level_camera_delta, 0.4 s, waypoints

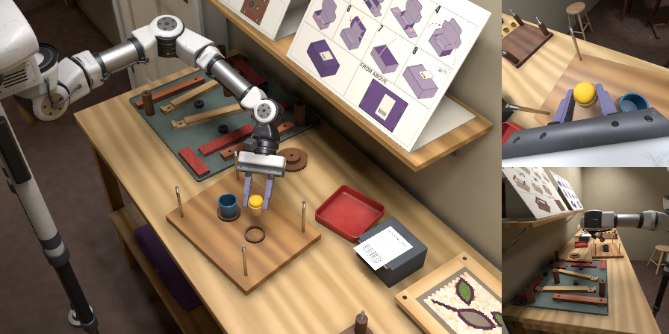R -36 1111 992, -17 64 -75, -97 0 23, 38. Base. Camera 2018, -3 70 71, 100 4 0

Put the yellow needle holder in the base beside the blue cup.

R495538470500512500496 B500500500
